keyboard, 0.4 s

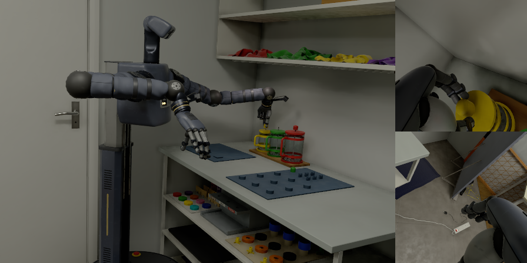R 8 325 1361, 0 100 0, 69 0 -72, 96, tips 15 -12 123, 21 106 124, 4 106 125, -13 107 122, -28 104 102. L 429 393 2417, 0 100 0, -5 0 -100, 27, tips 15 -26 124, 23 -67 126, 6 -68 125, -10 -41 66, -21 -39 60. Base. Camera 565, 1 19 98, 100 -5 0

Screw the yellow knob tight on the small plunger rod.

L> f1 x22 thumb 1 -8 -2 index -1 5 -2 middle 0 4 -2 ring 0 0 -3 little 0 0 -2
